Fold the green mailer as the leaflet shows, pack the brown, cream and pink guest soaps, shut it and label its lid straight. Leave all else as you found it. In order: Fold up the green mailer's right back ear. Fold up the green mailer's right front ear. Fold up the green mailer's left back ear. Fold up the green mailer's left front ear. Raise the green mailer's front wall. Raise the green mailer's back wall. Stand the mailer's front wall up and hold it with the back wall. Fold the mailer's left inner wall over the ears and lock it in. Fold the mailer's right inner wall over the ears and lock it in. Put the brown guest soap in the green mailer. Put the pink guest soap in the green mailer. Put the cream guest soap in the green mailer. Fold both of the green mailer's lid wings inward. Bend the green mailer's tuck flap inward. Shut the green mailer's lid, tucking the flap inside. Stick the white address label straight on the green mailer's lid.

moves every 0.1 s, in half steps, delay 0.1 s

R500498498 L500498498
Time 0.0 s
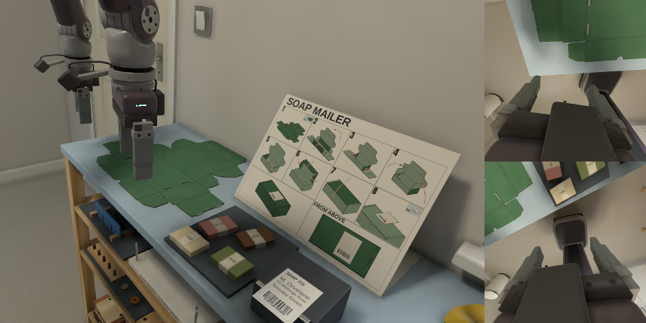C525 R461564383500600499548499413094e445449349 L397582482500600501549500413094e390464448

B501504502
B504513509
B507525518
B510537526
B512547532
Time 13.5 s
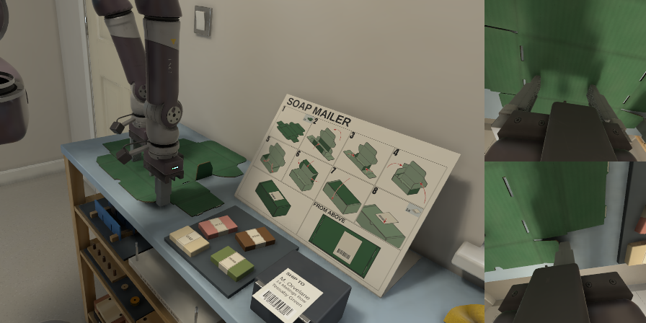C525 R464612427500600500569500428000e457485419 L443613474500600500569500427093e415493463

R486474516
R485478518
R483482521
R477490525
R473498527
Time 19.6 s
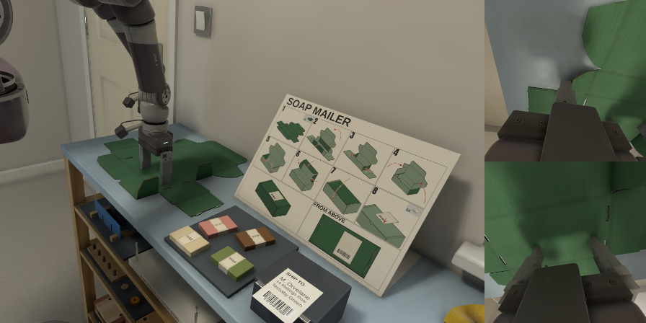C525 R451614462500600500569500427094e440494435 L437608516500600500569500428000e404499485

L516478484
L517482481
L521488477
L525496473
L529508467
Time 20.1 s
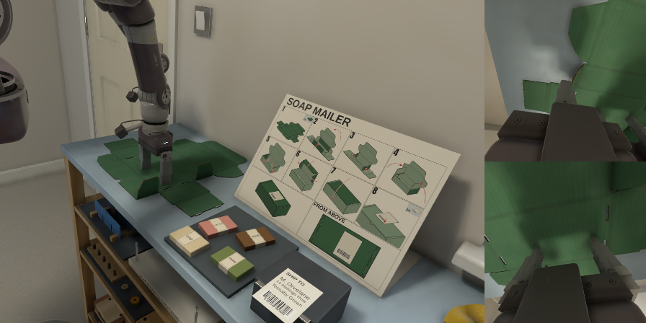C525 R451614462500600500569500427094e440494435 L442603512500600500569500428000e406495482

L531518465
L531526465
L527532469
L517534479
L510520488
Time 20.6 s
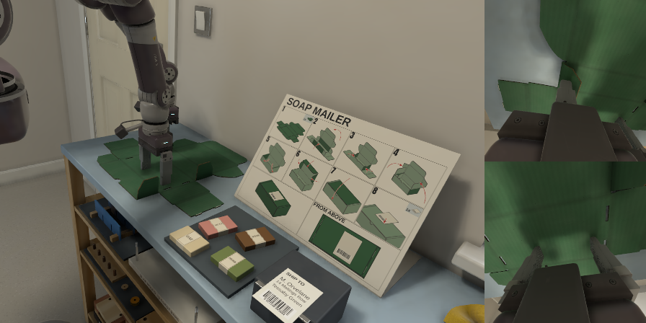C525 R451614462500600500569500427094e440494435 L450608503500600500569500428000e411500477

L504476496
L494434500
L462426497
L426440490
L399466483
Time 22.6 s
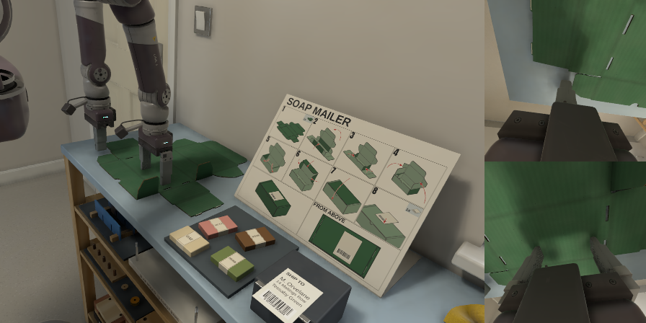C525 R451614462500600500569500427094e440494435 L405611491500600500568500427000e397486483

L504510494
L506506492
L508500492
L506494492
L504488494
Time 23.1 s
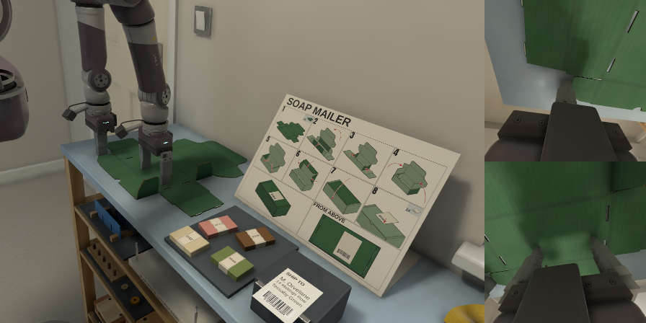C525 R451614462500600500569500427094e440494435 L406614490500600500568500427000e398488482

L504482496
L506476494
L508472492
L508474492
L500490498
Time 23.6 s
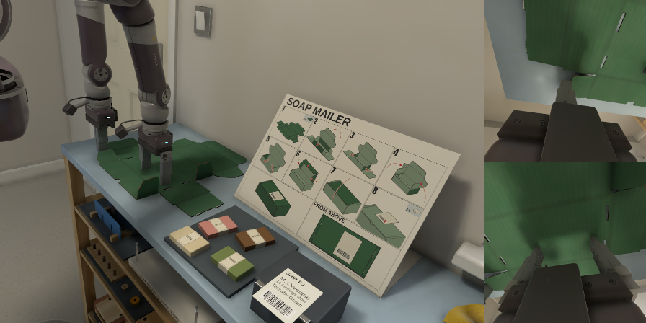C525 R451614462500600500569500427094e440494435 L407609489500600500568500427000e398483480

L492508508
L490526510
L494534506
L500524496
L506508492
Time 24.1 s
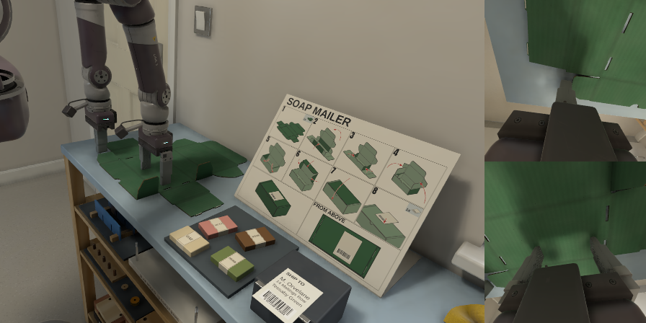C525 R451614462500600500569500427094e440494435 L405613490500600500568500427000e398487482

L506490492
L504478496
L506472494
L508472490
L512472488
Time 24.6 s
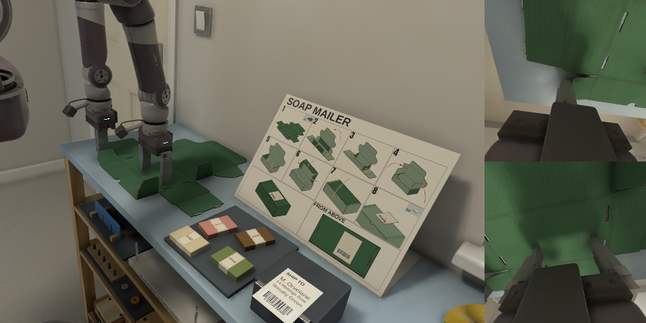C525 R451614462500600500569500427094e440494435 L407610489500600500568500427000e398484481

L514474486
L516478484
L515482482
L519488477
L525496473
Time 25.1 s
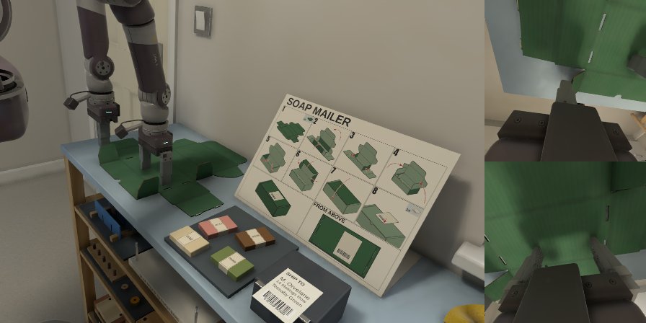C525 R451614462500600500569500427094e440494435 L410604485500600500568500427000e400479476

L529508467
L533518465
L531526467
L527532469
L517532477
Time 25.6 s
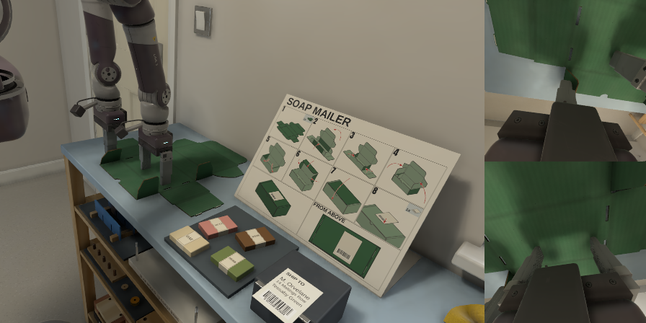C525 R451614462500600500569500427094e440494435 L418607477500600500568500427000e406482469

L510520488
L502476496
L498436502
R498516496 L490430504
R498520496 L482446507500500500534
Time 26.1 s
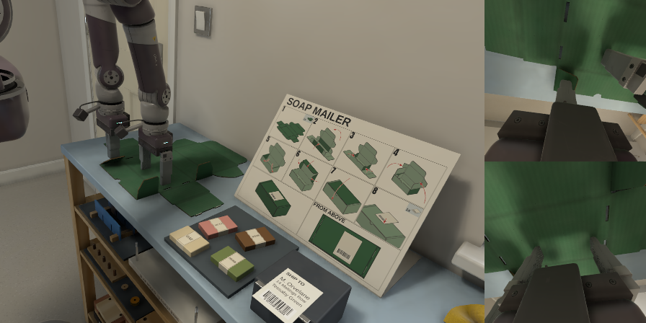C525 R451614462500600500569500427094e440494435 L420605474500600500568500427000e407480467

L468474507
L458494507
L470502507
L488502504
L498500500
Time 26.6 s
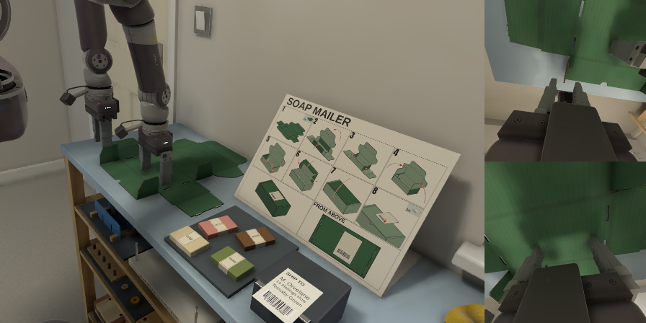C525 R451614462500600500569500427094e440494435 L412598476501600500568500427034e402473469

hold
hold
hold
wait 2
L502500502
hold
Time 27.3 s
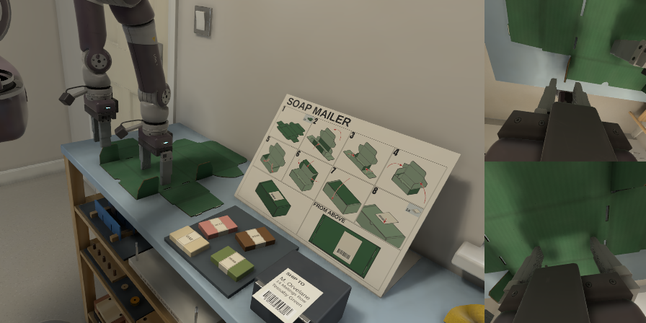C525 R451614462500600500569500427094e440494435 L412598476500600500568500427034e401473469

hold
L502500500
hold
L502502500
L506520498
L508534498
L506526498
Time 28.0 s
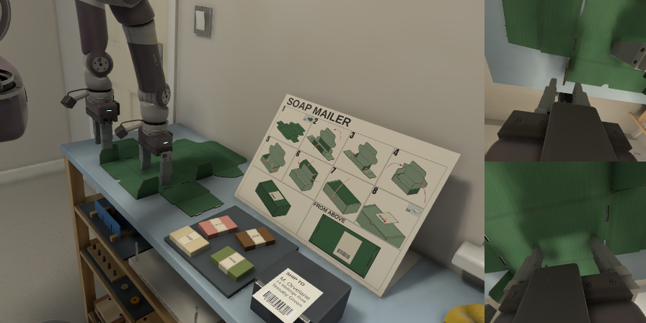C525 R451614462500600500569500427094e440494435 L413601476500600500568500427034e402475469

hold
L502500500500500500500
L502500500500500500496
hold
L500498500500500500496
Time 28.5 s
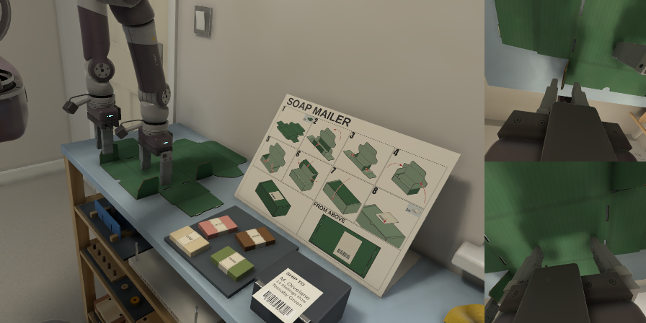C525 R451614462500600500569500427094e440494435 L414604476500600500568500427030e404478469

L500498500
L500500500500500500496
hold
L502500500500500500496
hold
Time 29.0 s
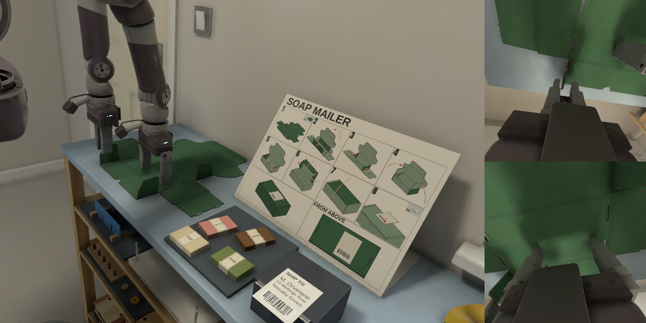C525 R451614462500600500569500427094e440494435 L413604476500600500568500427018e404478469

L502500500500500500496
hold
L500500500500500500496
hold
L500498500500500500497
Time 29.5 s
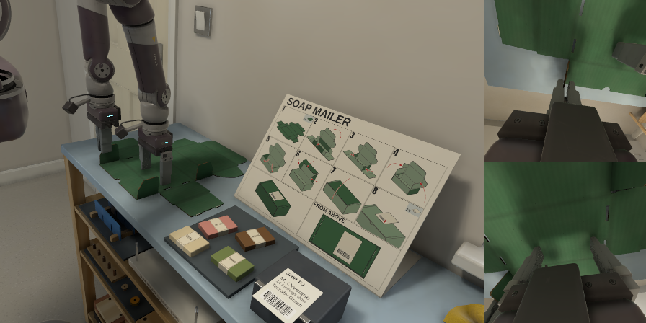C525 R451614462500600500569500427094e440494435 L414604476500600500568500427010e404478469

hold
L502500500500500502497
L504496504
L508494508
L512488512
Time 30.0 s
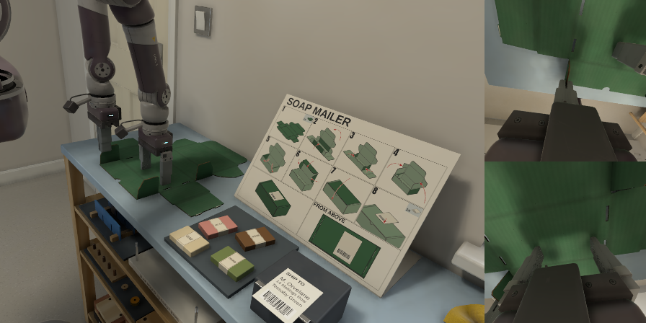C525 R451614462500600500569500427094e440494435 L414603476499600500568500427002e404478469

L519484517
L525482521502500498505
L529482527
L535484531
L535490533504498496505
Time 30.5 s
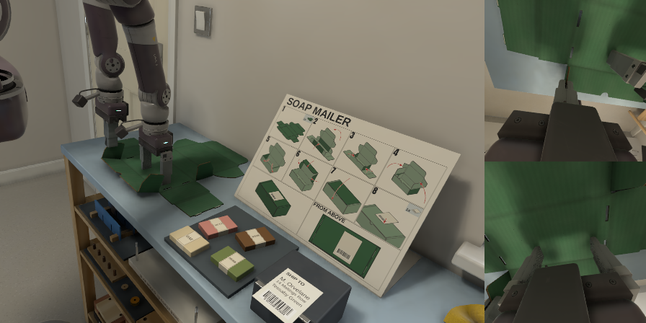C525 R451614462500600500568500427094e440494435 L418600479498600498568500427003e403477470

L539496535
L537502533
L535508531
L531514529
L527520525
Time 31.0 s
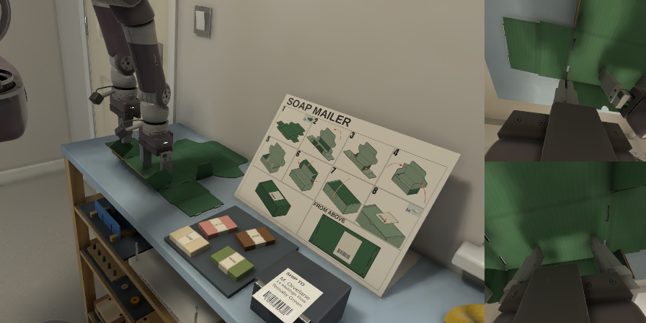C525 R451614462500600500568500427094e440494435 L426600487499600499568500427003e404479473

L523522521
L516522516
L514522514
L510520510
L506516506
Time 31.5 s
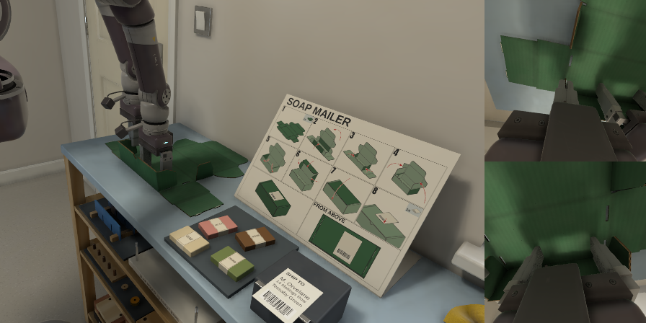C525 R451614462500600500568500427094e440494435 L431604492499600499569500427003e406485475

hold
hold
hold
L500506498500500500532
hold
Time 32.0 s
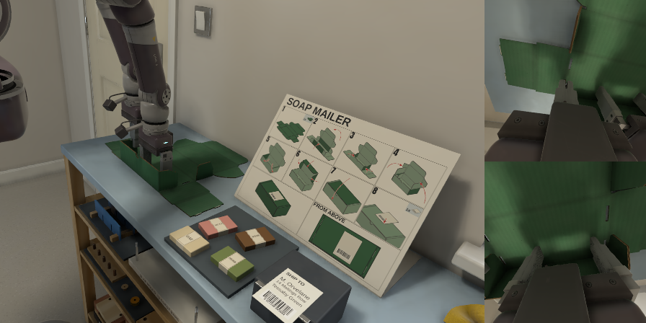C525 R451614462500600500568500427094e440494435 L432605492499600500569500427003e406486475

L500504500
hold
L508496510
L525490527
L539490541
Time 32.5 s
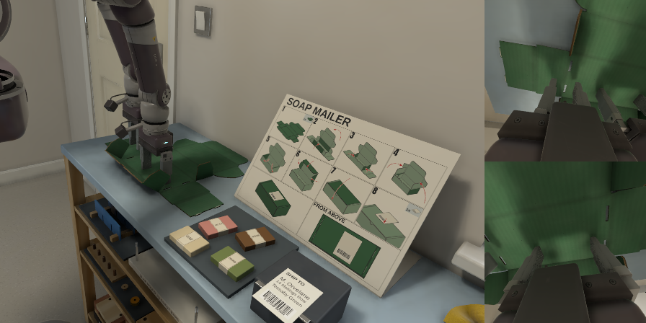C525 R451614462500600500568500427094e440494435 L433605494499600500569500427034e407487475

L545492545
L545496543
L547498543
L547498541
L545500539
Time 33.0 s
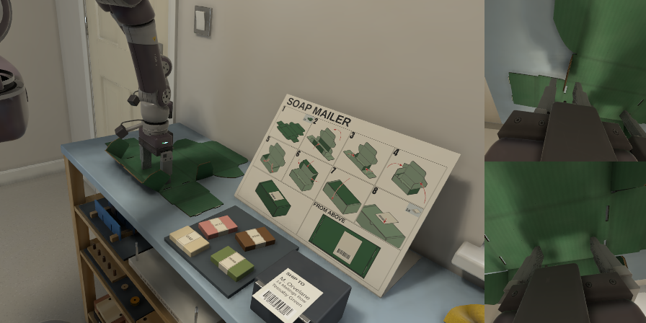C525 R451614462500600500568500427094e440494435 L445604506499600499569500427034e408494479

L535500529
L518500515
hold
hold
hold
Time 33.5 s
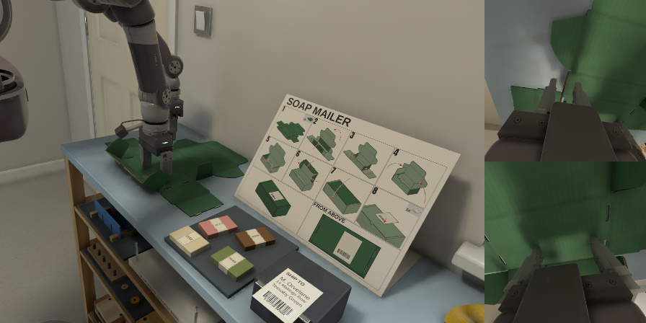C525 R451614462500600500568500427094e440494435 L451604511499600499569500427034e409502480

hold
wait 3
L504498498
L508498498500500500496
hold
L502500500500500500496
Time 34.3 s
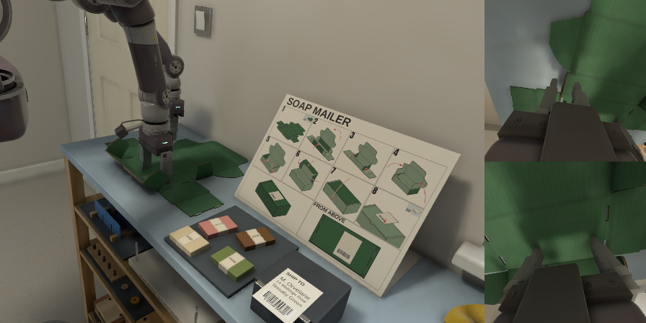C525 R451614462500600500568500427094e440494435 L452604511499600500569500427030e409502480

hold
L500498500500500500496
hold
L502500498500500500496
hold
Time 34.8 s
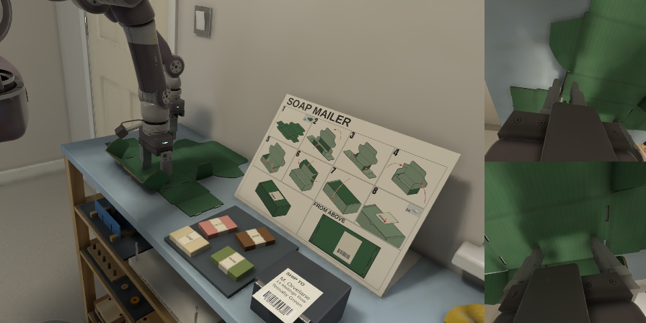C525 R451614462500600500568500427094e440494435 L452604511500600499569500427019e409502480

L500500500500500500496
hold
L500498500502500500496
hold
L500500498500500500497
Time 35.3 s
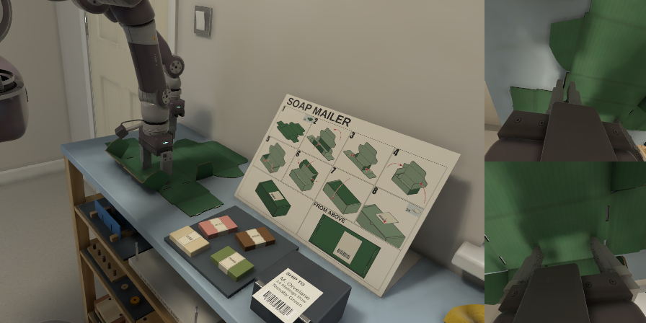C525 R451614462500600500568500427094e440494435 L452604511500600500569500427011e410502480

hold
L500500498500500500497
hold
hold
L496496498500502500500
L494492494
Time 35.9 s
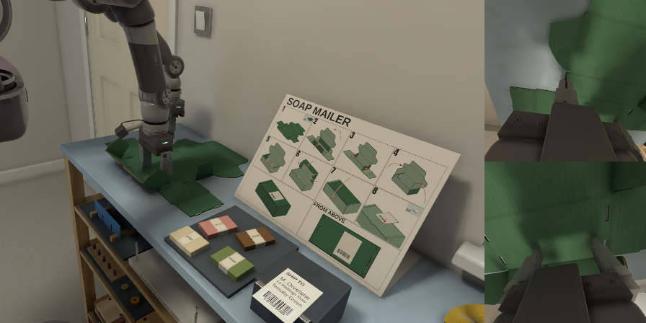C525 R451614462500600500568500427094e440494435 L452604511500600500569500427002e410502480

L490486488500502500500
L486484484
L481482481
L477482477
L473484473
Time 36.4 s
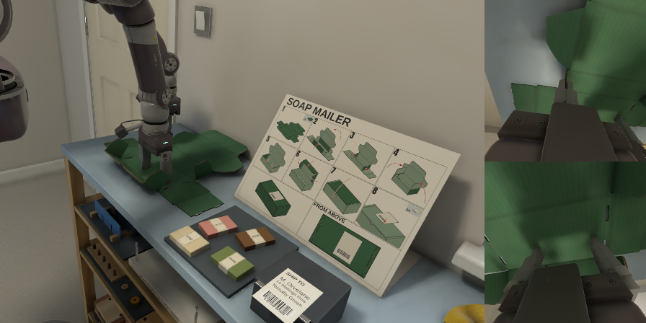C525 R451614462500600500569500428094e440494435 L449601509501600501568500427003e409496479

L471488469500502500505
L469494467502502498500
L467500465504502496500
L467510465504502496500
L469516465504504496500
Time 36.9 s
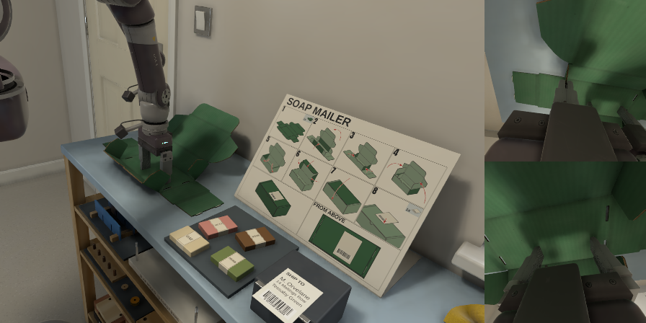C525 R451614462500600500570500428094e440494435 L442599503506600506569500427003e406485476

L471522469502504498500
L475524473500502500500
L481524477
L485524482
L490522486
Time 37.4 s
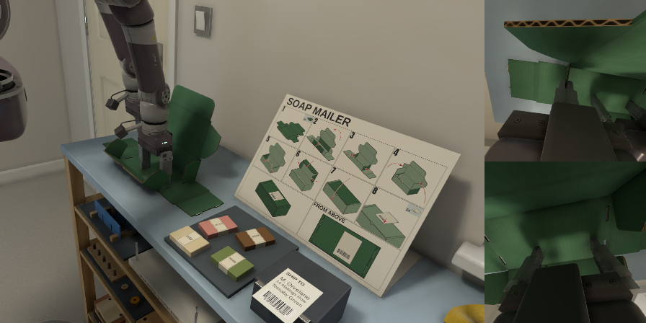C525 R451614462500600500570500428094e440494435 L436602497510599509569500427003e405483474

L494520490
L498514494
L502508498
hold
hold
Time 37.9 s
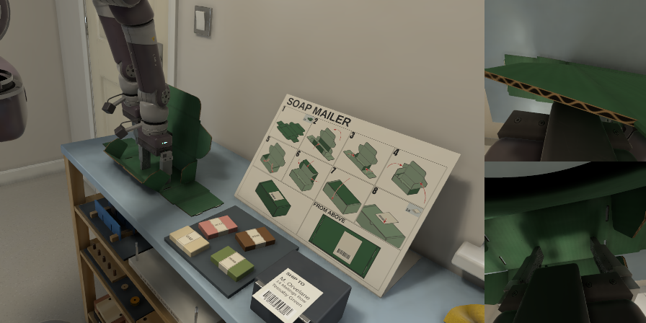C525 R451614462500600500570500428094e440494435 L434604495509599509568500427002e406484474

L498510496
R500514496502502502460 L496514492
R500480496502502502460
R498438498502500502460 L500508496
R502500496500500500517 L500498502500500500500
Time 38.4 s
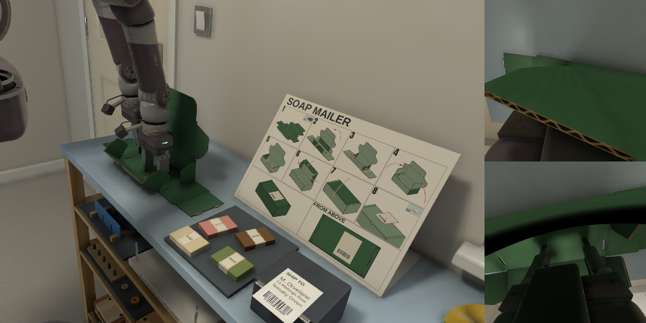C525 R451614462500600500569500428056e440494435 L434605495509599509568500427003e406485474

hold
hold
hold
hold
hold
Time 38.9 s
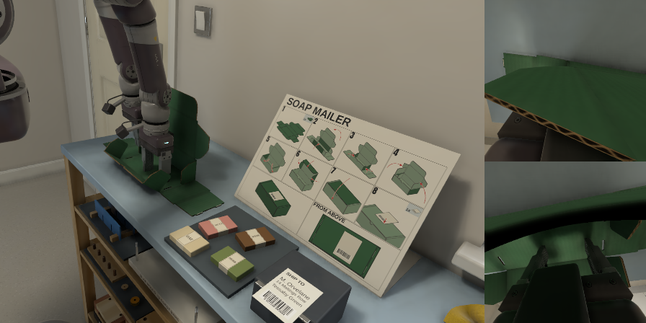C525 R452614462500600500569500428073e440493434 L434605495509599508568500427002e405484474

hold
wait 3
R498462498500500500460
R500426498500500500460
R504412490500500500460
R507420478500500500465 L500500498
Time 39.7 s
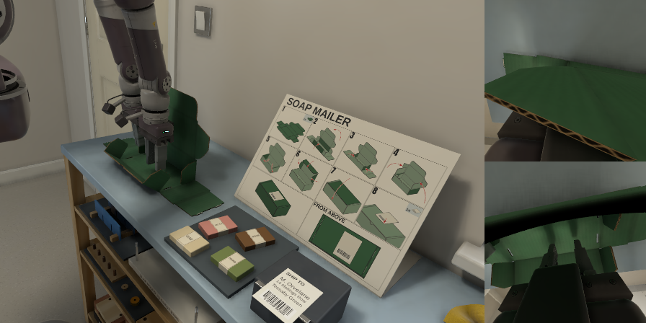C525 R452604462500600500569500428031e439486433 L434605495509599508568500427002e405484474

R519446453
R530478429
R536496419
R534504421
R521510449
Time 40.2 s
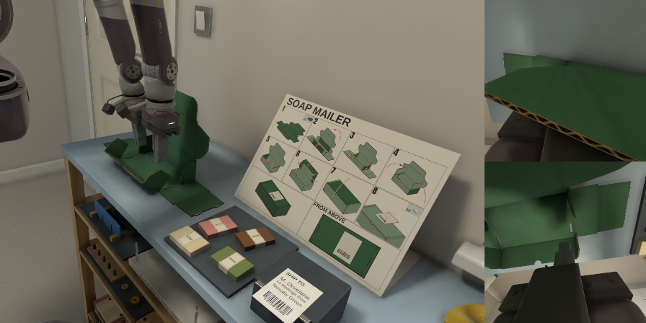C525 R459595446500600500569500428000e444473424 L434605495509599508568500427002e405484474

R505514480
R502512498
R502508504
R506510506
R510510510
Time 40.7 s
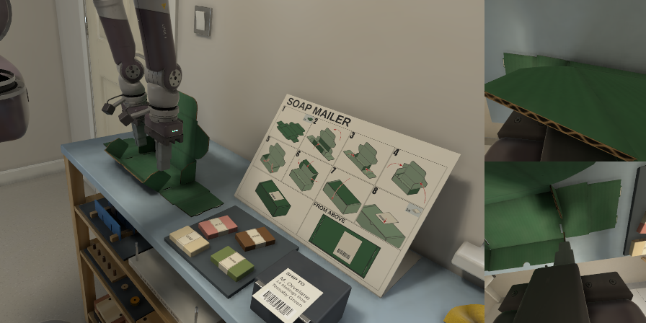C525 R461597443500600500569500428000e448474422 L434605495509599509568500427002e406484474

R514512512
R514514512
R510514510
R510512510
R510514510
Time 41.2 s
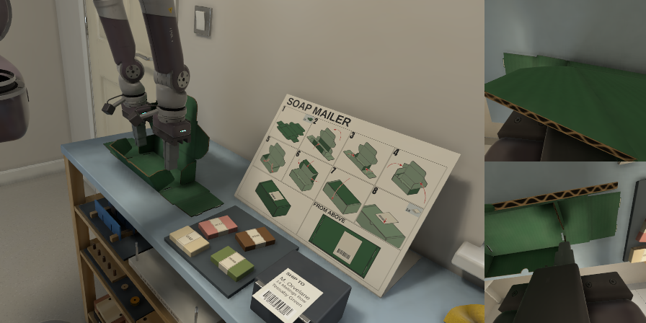C525 R465598446500600500569500428000e449477423 L434605495509599508568500427002e406485474

R510514510
R508516508
R508516508
R508518508
R506518506
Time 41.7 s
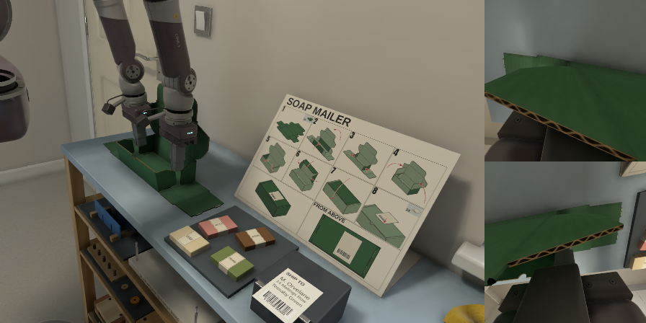C525 R469601450500600500569500428000e451480424 L434605495509599508568500427002e406484474

R502516502
R500514500
R498514502
R494516504
hold
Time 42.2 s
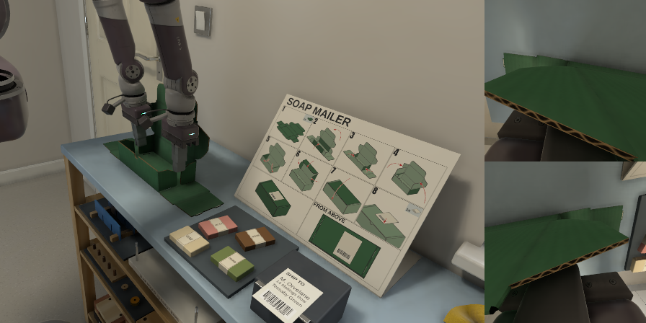C525 R469602451500600500569500428000e452482425 L434605495509599509568500427002e406485474

hold
hold
L500500500500500500514
hold
hold
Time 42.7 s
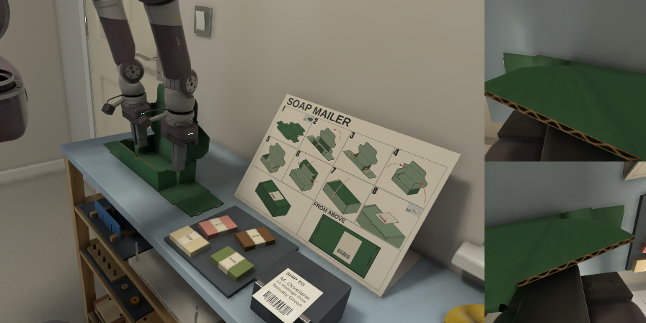C525 R469602451500600500569500428000e451482425 L434605495509599508568500427016e406485474

hold
L500492502
L492456508498500502500
L478426517496500504500
L451450537494498506500
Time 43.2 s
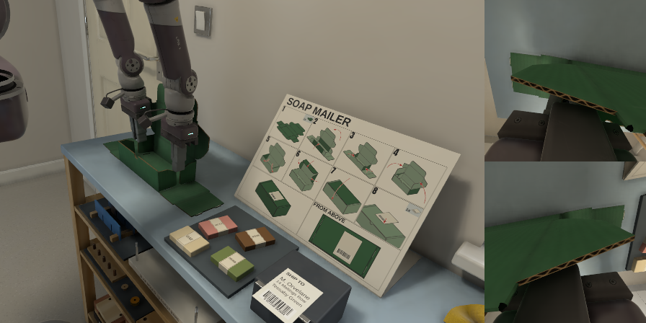C525 R469602451500600500569500428000e451482425 L433599496508599508568500427016e404481474

L428490558494498506484
L418520568494500506500
L418532568494500506500
L426542568494498506500
L434546564496498508500
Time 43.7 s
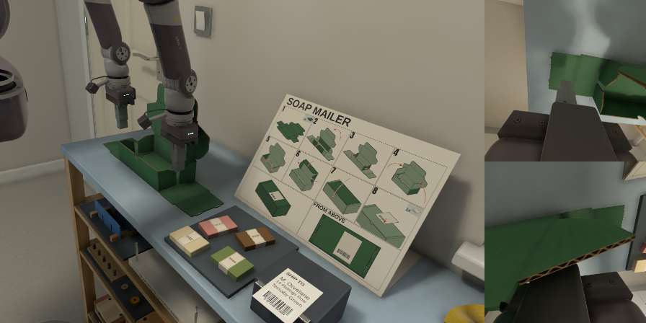C525 R469602451500600500569500428000e451482425 L413599512504600502568499427000e393479486

R500516498 L459532541498500506500
L484512516
hold
hold
hold
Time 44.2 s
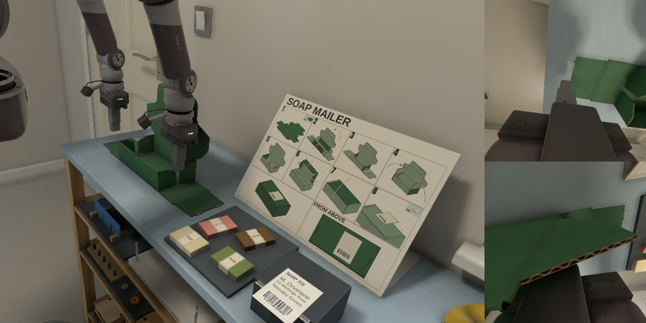C525 R469602452500600500569500428000e451482425 L406605519501600500569500427000e388486494

hold
hold
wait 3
L502522500
L502540500
L502538500
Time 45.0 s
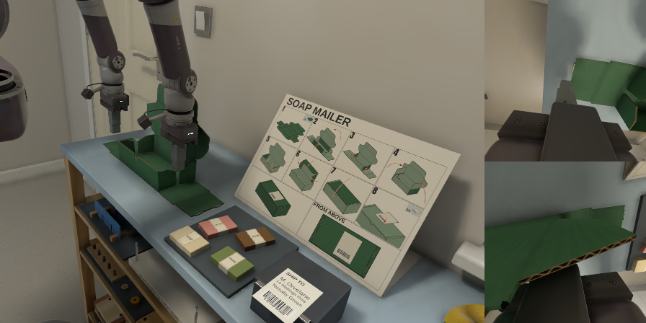C525 R469602452500600500569500428000e451482425 L406608519500600500569500427000e388488494

L502524500500500500500
L504514496
L506508494
L506504494
L506500494
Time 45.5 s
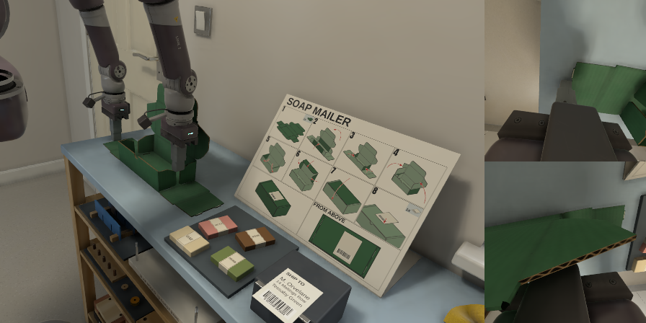C525 R469602452500600500569500428000e451482425 L407614519500600500569500427000e390494495

L506494494
L506486494
L506476494
L508468492
L512464488
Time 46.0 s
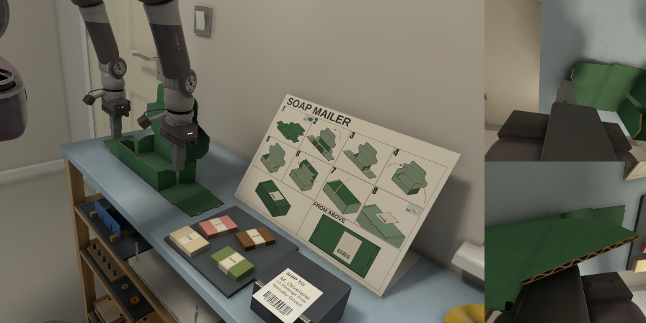C525 R468602452501600500569500428000e451482425 L407610518500600501569500427000e390491494

L514464486
L517468481
L521474477498500500500
L523478477
L523482477
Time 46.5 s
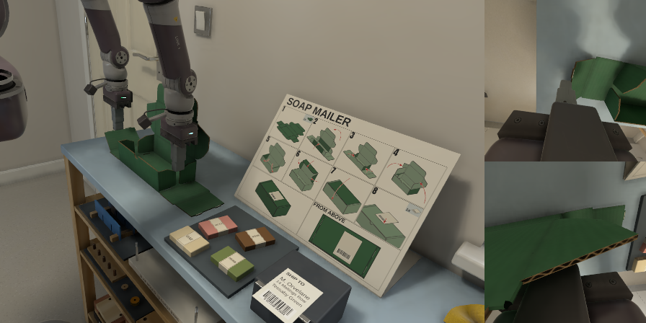C525 R468602452501600500569500428000e451482425 L411602515500600500569500428000e391483490

L523486477
L521490479
L516496486
hold
hold
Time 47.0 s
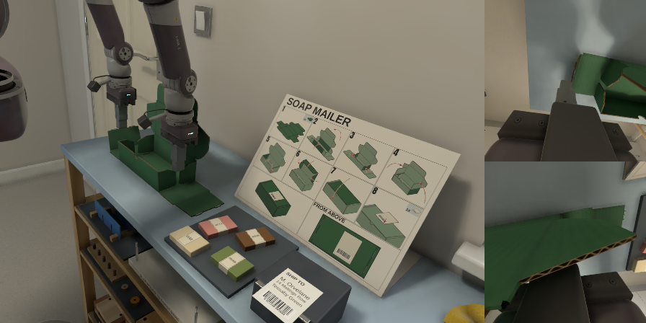C525 R469602452501600500569500428000e451482425 L415598510500600500569500428000e394480486

hold
hold
L498500510512500490500
L495496522523500481500
L491496528525500479500
L489498530525500479500
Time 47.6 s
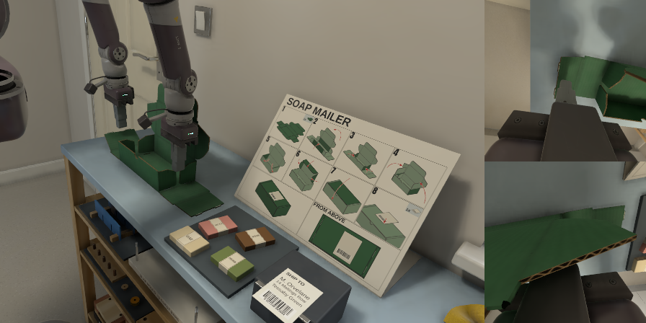C525 R469602452500600500569500428000e451482425 L414598512505600506569501428000e392478486

L487504532525500475500
L489510532523500471500
L493518528519502469500
L497524526519502469500
L501528520517500467500
